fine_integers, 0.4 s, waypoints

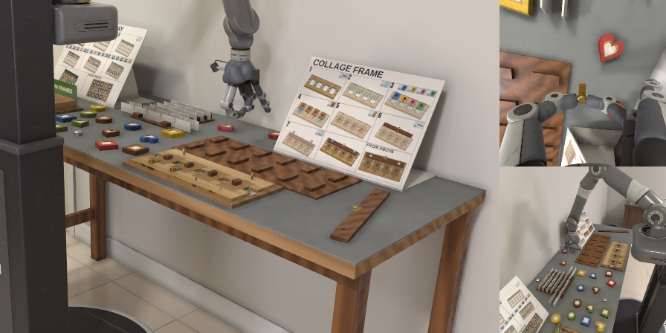R 590 -143 72, 6 0 -100, 100 3 6, 12, tips 0 -20 157, 30 111 168, 0 15 160, -30 113 167. Base. Camera -942 -1239 539, 78 53 -32, 58 -81 6
59031,-14279,7244,21618,22213,709,1217,0,-2001,15724,3034,11061,16849,0,1546,15973,-3034,11303,16678,0,0,0

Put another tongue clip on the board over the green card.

46479,-22505,7038,23753,19920,596,0,0,-1767,15623,3034,11356,16649,0,1224,15810,-3034,11302,16696,6,0,-6
